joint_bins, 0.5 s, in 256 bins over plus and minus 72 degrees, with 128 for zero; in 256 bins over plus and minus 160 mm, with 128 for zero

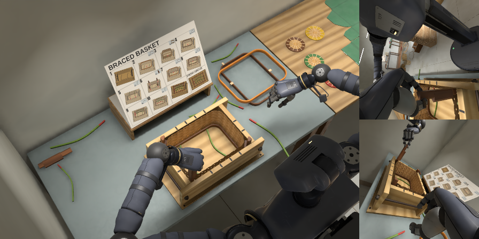R joints 95 90 -104 110 137 -48 -68, 439 -315 961, 13 28 -95, 40 86 31, 23, tips 16 20 125, 15 72 126, 7 43 74, -10 40 66, -21 39 60. L joints 105 61 -100 118 135 -63 -104, 405 131 1027, 32 -35 -88, 77 64 3, 8, tips 18 -30 124, 15 -62 125, 7 -45 62, -10 -43 56, -21 -38 54. Torso joints 667. Base. Camera -93 554 2410, 42 -30 -86, -59 -81 0

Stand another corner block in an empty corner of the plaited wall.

128 128 128 128 128 128 128 61 128 128 128 128 128 128 128 128 128 128 128 128 128 128 128 126 127 127 127 127 127 129 0 128 128 128 128 128 128 128 128 128 128 128 128 128 128 128 128 128 128 128
